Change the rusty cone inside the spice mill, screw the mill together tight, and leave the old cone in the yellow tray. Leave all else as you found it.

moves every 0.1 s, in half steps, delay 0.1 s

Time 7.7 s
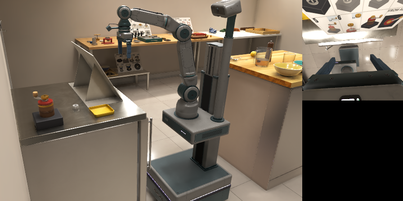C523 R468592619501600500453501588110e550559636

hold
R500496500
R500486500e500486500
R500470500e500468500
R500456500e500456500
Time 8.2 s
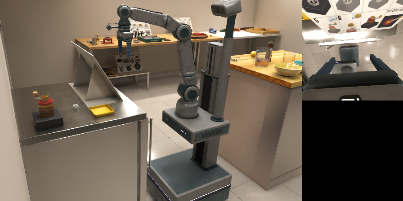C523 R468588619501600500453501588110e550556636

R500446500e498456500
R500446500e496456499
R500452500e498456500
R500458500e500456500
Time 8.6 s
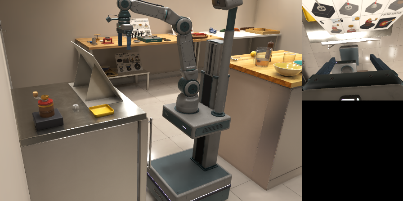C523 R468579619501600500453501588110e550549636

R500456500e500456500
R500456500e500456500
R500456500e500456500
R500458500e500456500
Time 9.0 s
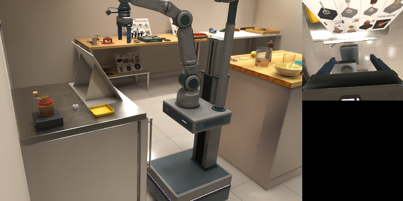C523 R468569619501600500453501588110e550538636

R500458500e500456500
R500456500e500456500
R500462500e502456500
R500474500e504460501
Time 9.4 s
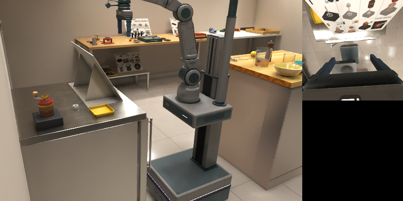C523 R468561619501600500453501588110e550531636

hold
hold
hold
hold
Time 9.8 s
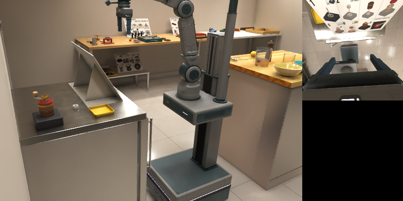C523 R468559619501600500453501588110e550526636

hold
R500498500
B500500504
B500500510
B500500519
B500500527
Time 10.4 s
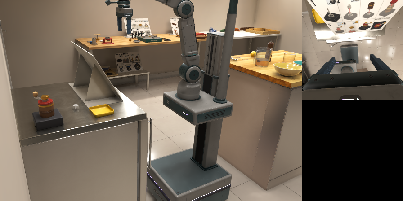C523 R468559618501600500451501587110e550526636

B501500534
R501500498 B501500540
R501500498 B501500546
B500500553
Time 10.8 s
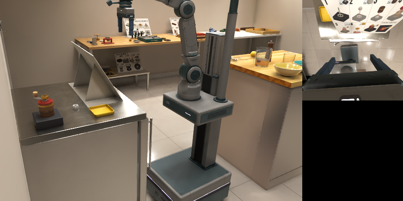C523 R471559608501600500444501583110e551526633

B500500559
B500500564
B501500569
B501500574
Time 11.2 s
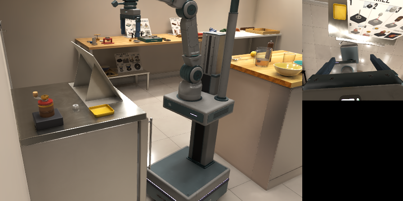C523 R479559591501600500432501573110e554526629

R501500498 B501500579
B501500582
B501500585
B501500588
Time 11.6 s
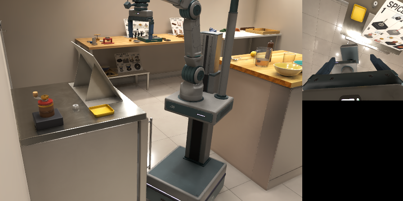C523 R493559570501600500418501557110e558526623

B501500590
B501500591
B501500592
B501500592
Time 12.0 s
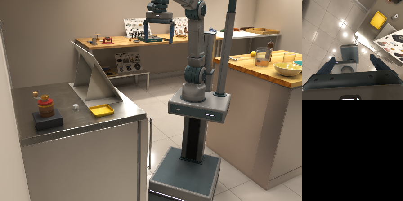C523 R518559548501600501405501532110e567526617

B501500592
B501500590
B501500589
B501500586
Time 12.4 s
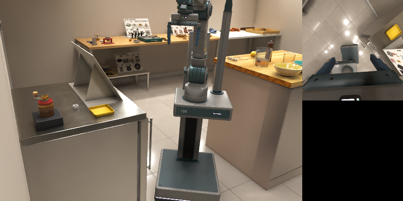C523 R545559535501600501400501507110e575526614

B501500584
B501500580
B501500576
B501500570
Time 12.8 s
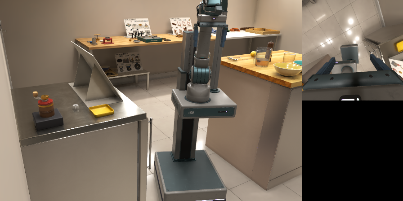C523 R572559530500600501401501484110e583526613

B501500565
B501500560
B500500554
R498500500 B500500548
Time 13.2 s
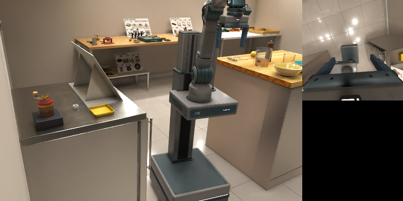C523 R593559530500600501406501466110e588526614

B500500541
B501500534
B501500527
B500500520
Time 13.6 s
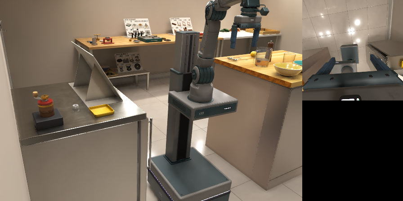C523 R605559531500600501410501457110e591526614

R498498500 B500500513
hold
B504500497
B511500488
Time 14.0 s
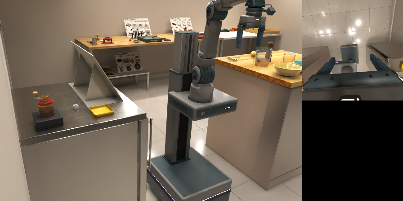C523 R609559533500600501412501453110e592526615

B520500479
R499502496 B528499470
B535499462
B543498455
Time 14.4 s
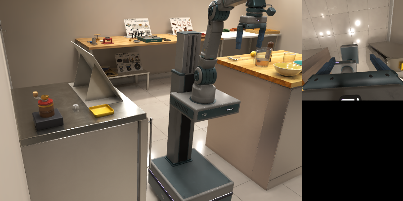C523 R606559523500600501409501459110e594526604

B550498450
B556497444
B561496439
R498500500 B566496433
